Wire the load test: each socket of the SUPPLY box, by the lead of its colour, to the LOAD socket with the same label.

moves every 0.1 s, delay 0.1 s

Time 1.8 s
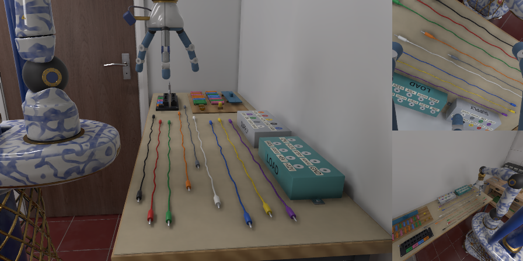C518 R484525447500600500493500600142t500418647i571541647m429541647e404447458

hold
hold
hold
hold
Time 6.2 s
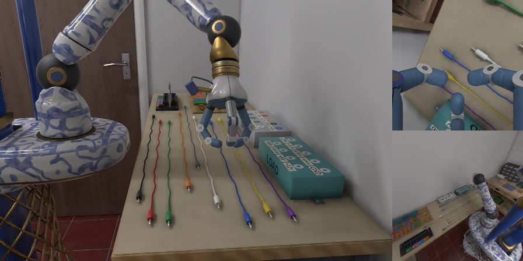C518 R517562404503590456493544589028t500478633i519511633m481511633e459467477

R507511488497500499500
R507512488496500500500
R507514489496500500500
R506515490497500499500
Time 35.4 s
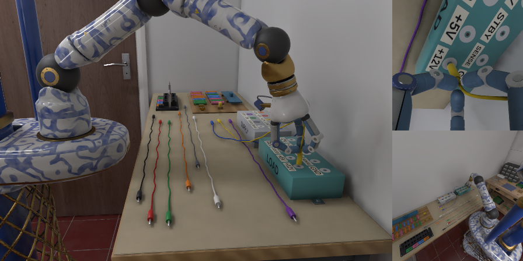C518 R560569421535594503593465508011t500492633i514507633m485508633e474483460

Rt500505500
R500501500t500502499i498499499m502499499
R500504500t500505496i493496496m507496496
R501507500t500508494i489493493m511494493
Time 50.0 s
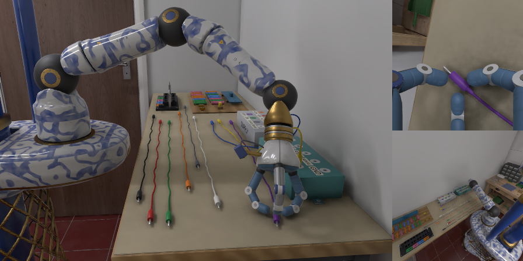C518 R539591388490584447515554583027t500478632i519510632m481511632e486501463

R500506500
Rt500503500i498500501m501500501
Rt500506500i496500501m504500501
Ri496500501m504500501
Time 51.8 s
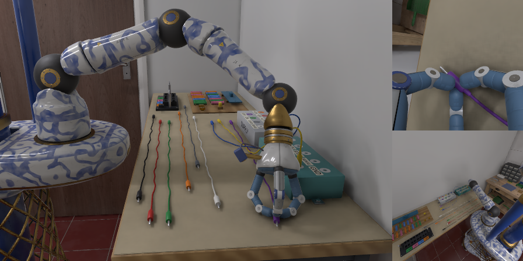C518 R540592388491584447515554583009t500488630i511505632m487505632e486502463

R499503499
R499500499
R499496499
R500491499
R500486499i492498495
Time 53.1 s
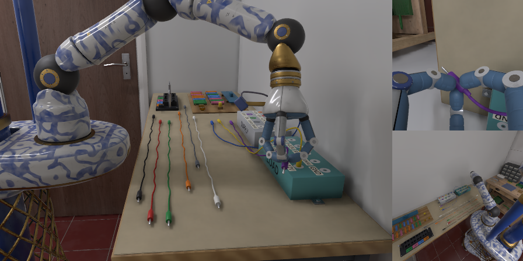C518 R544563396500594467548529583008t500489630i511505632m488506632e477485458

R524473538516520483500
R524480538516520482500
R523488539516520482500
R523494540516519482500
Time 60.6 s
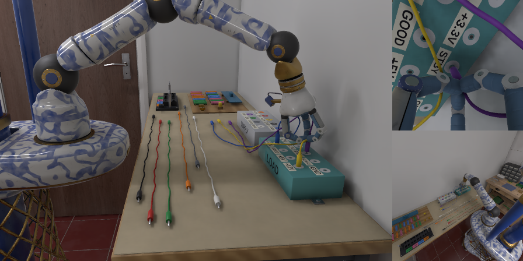C518 R571571442534594503593465508000t500500629i508506629m492506629e479487468

R502517501
R502517501
Rt500505498
R503509501t500501500i495496498m505496498
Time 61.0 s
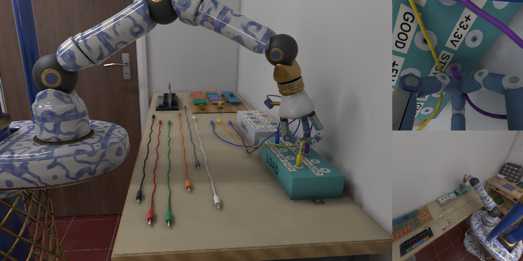C518 R571573442535594503593465508000t500500629i508506629m492506629e479488469

R503504501t500492503i501499502m499499502
R503500501t500486504i505502504m496502504
R501497501t500486504i505503504m495503504
R500495500t500487504
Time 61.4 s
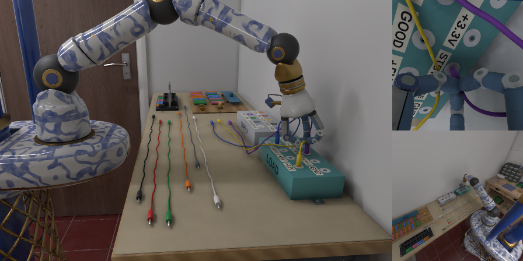C518 R571572442534594503594466508003t500494630i510505630m490505630e479488469

R500495500t500491502m498501501
Rt500499500
R500499500t500502499
hold
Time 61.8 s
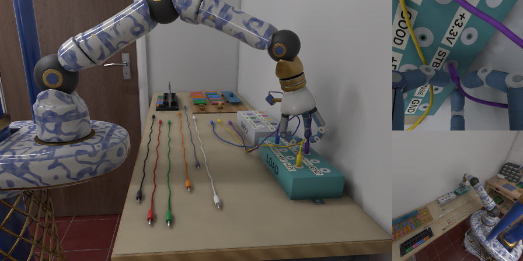C518 R571571442534594503594466508017t500481633i513508633m487508633e479487469

Rt500502500
R499498500t500498500i503502500m497502500
R492490500500502501500t500494500i507505500m494503500
R483480501501504501500i508505500m495503500
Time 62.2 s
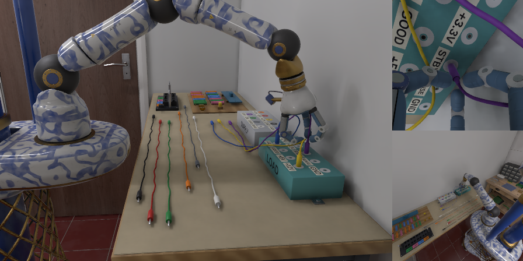C518 R571570442534594503594466508018t500483633i515508633m485508633e478487469

R474470512501508503500i507504500
R469466525501511505500i505503500
R471472541502512505500
R475480550502512505500i499499500e477486535
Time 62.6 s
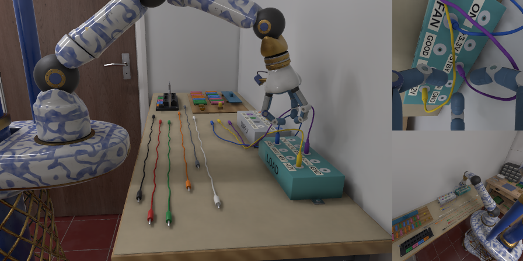C518 R560558449530595501595470495030t500478632i522513633m481511633e470477475

R481487556501512506500i497498500
R484492560501511506500
R485496560502511505500i498499500
R485498559502511505500
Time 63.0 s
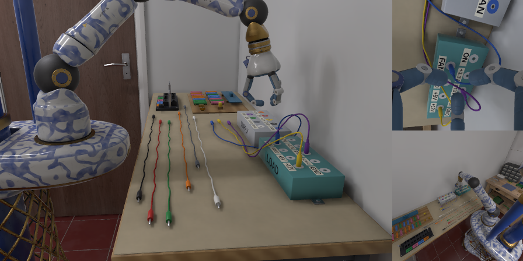C518 R551553473523597499595478478028t500478632i520512633m481511633e460472489

R486500559502511505500
R487503559502510504500e491510528
R486506559502510504500
R486508559501510504500
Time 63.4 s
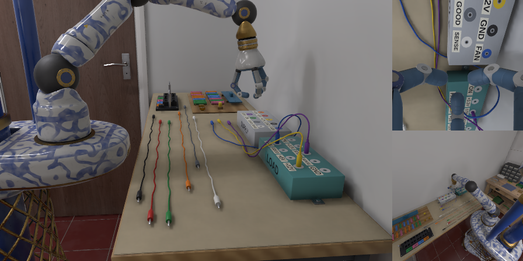C518 R544554498516599498591484463028t500478632i519511632m481511633e455475501

R486511557502510505500
R487514557502510505500
R487516557502510504500
R487518556502510503500
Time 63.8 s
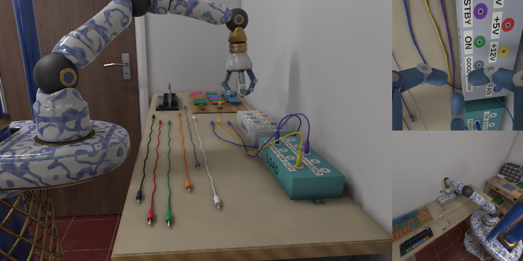C518 R537559524509600498586491449028t500478632i519511632m481511633e453481511

R487522554502510504500e502527521
R488526551502510504500
R491529541502509504500
R494529527502507503500
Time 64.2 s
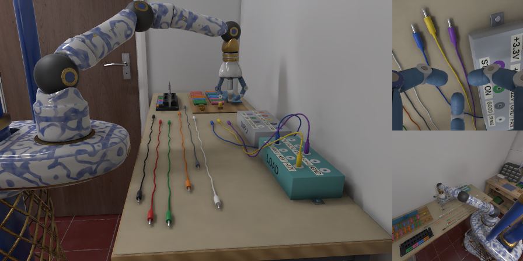C518 R531569547503600498577497436028t500478632i519511632m481511633e454493520

R497526512502505502500
R499520504502503501500
R500511500
hold
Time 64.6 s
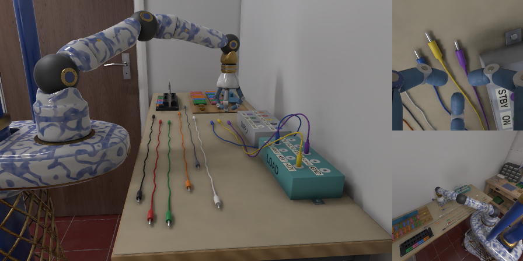C518 R530579552500600500573500431028t500478632i519511632m481511633e456500522

hold
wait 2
R500503502
R501506504
R502510505
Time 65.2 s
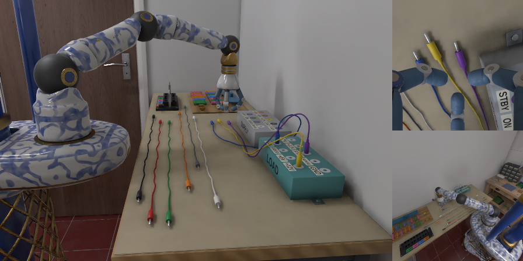C518 R530580552500600501573501431028t500478632i519511632m481511633e456501523

R502513507
R502515507
R502515507
R501515505499500499500
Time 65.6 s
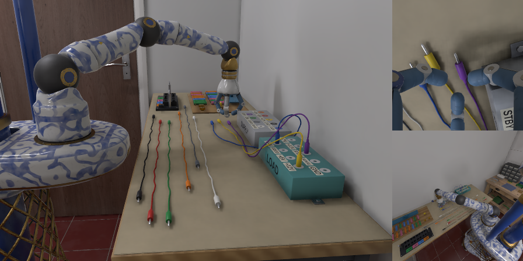C518 R531585555500600500573500431028t500478632i519511632m481511633e458505523

R501514504
R501512503500500500500
R501509501
R500507500
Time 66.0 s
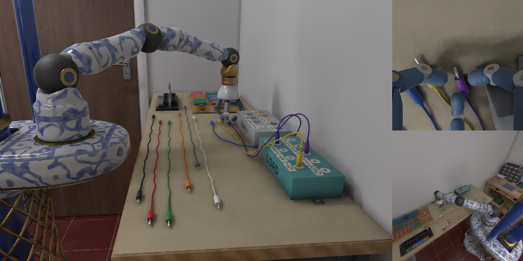C518 R531591557500600499573499431028t500478632i519511632m481510632e460510524

R500505500
hold
hold
Rt500502501i498499500m503499500
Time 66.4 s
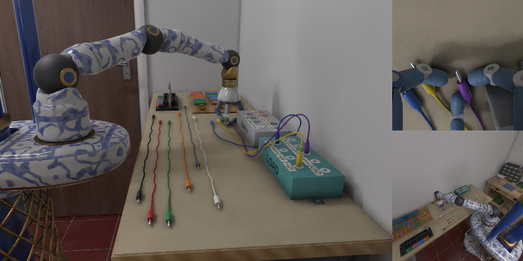C518 R532593557500600500573500431028t500478632i519511632m481511633e460511524

Rt500504501i496498500m504498500
Rt500504500i496498500m504498500
Rt500504500i496497500m504497500
Rt500504500i496497500m504497500
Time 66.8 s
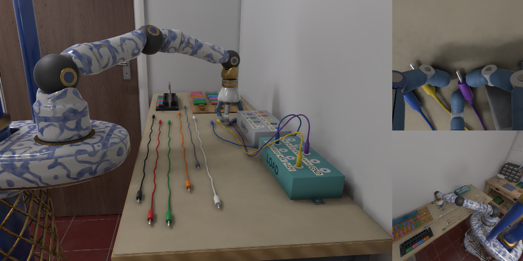C518 R531593557500600500573500431021t500482633i517510633m484509633e460511524

Ri501500500m505498500
Rt500504500i501501500m503499500
Rt500504500m500501500
Rt500504500
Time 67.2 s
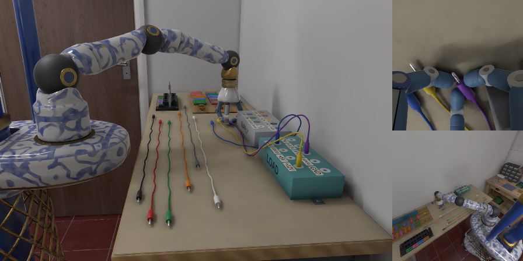C518 R531593557500600500573500431014t500486633i516509633m488507633e460511524

Rt500504500m499501499
Rt500505500
Rt500505500
Rt500500499i498499499m501500499
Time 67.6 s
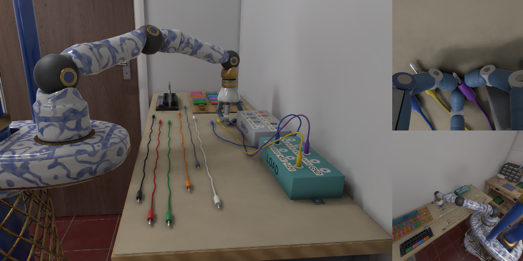C518 R531593557500600500573500431012t500492633i516509633m487508633e460511524

Rt500500498i495497497m504498498
Rt500501498
hold
Ri496498498
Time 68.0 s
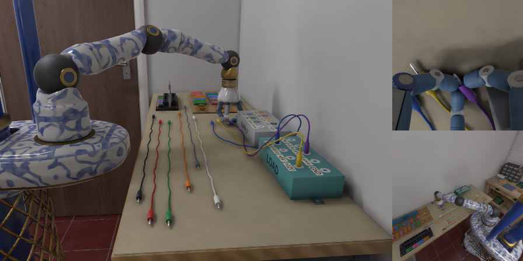C518 R531593557500600500573500431009t500493632i515508632m489506631e460511524

Rt500502498i495497497m503499498
hold
hold
R499496503t500502499m503499498
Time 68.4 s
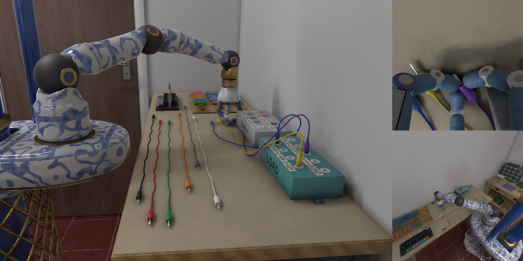C518 R531593557500600500573500431008t500493631i514508632m489506631e460511524

R499492507
R498492515i495497497m504499498
R498494523
R497497527
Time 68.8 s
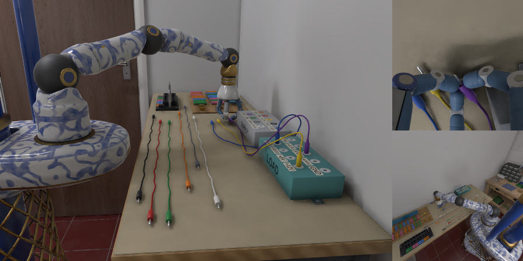C518 R531591560500600500573500431007t500493631i514508632m489505631e460512524

R497499528
R497501527t500503498i494496496
R497502519m505499498e523541482
Re514525487
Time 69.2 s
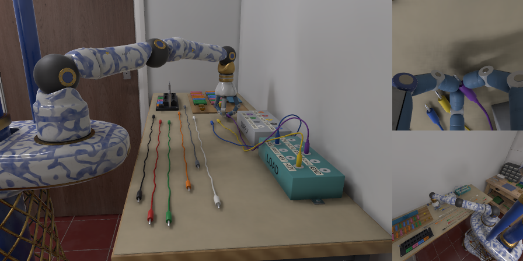C518 R529590572500600499573499431007t500493631i514508632m490505631e466524521

Re505508494
Re503503497
R500500500e502503498
Re502504497
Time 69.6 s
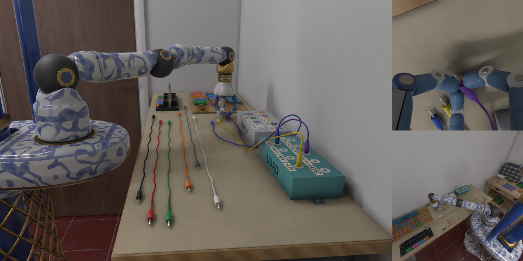C518 R529590574500600500573500431006t500494631i514508632m490505631e469530518

hold
hold
R500499503502503499500e490485512
R500499505503507498500e477470520
